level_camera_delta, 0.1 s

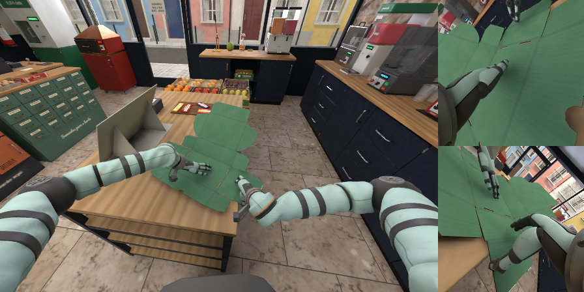R 89 538 314, -6 96 26, -20 -27 94, 81, tips 16 -8 102, 18 88 105, 3 89 105. L -115 563 404, -6 100 -3, -87 -6 -50, 26, tips 47 -87 62, 22 -121 81, 5 -131 81. Base. Camera 1417, 0 67 74, 100 -1 0

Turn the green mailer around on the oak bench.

R529505527501498500500t495502500i500501499m500500501 L504502495498494501496t500500500i500500500m501508509 B500500500
